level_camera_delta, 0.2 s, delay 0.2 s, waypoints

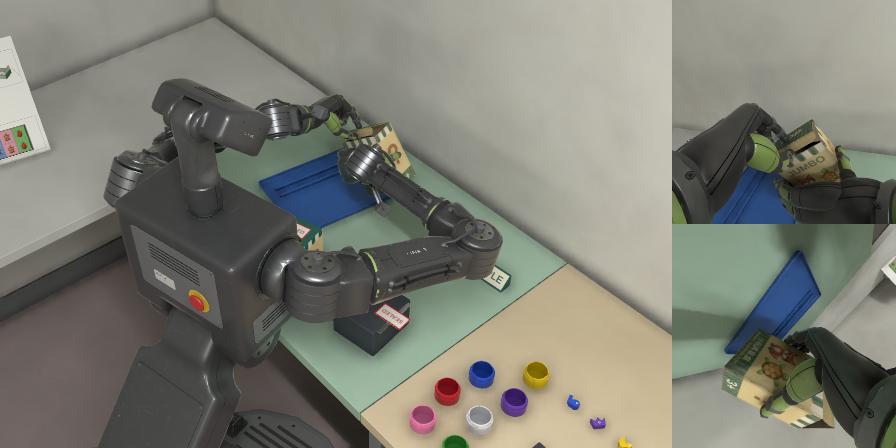R 63 1227 1484, 52 35 78, -78 58 26, 96, tips 16 -13 123, 22 105 124, 4 102 126, -12 101 122, -28 107 100. L 21 1154 1512, 64 76 9, -29 35 -89, 4, tips 15 -33 124, 16 -60 125, 7 -44 69, -10 -40 61, -21 -40 56. Base. Camera 1396, -1 69 72, 100 2 0

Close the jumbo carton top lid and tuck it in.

R500500500500500499489t498512503i500493502m500493500r500498501l500500500 L499501496482515512502t500501500i500498500m500500501r500500501l500500500 B500500500
